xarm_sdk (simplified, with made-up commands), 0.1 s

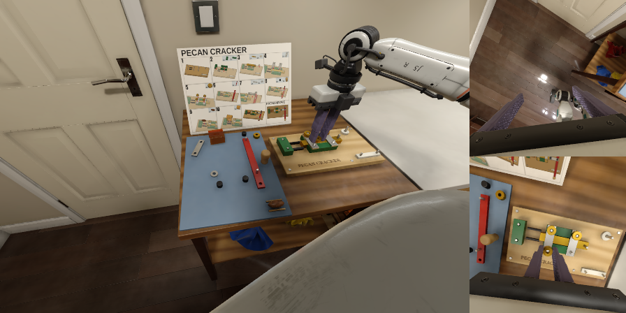R 390 -488 79, 0 0 -100, -27 -96 0, 24. L 347 350 190, 0 0 -100, 33 -94 0, 128. Base. Head -29 46. Camera 140 -40 441, 61 -34 -72, -49 -87 0
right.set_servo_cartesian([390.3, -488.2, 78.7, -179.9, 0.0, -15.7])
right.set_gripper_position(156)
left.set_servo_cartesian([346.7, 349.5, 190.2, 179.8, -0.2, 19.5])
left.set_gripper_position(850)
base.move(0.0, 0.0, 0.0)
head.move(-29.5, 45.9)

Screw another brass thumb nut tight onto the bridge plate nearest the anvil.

right.set_servo_cartesian([390.3, -488.2, 72.7, -179.8, 0.1, -15.8])
right.set_gripper_position(70)
left.set_servo_cartesian([346.6, 349.6, 189.9, 179.8, -0.2, 19.5])
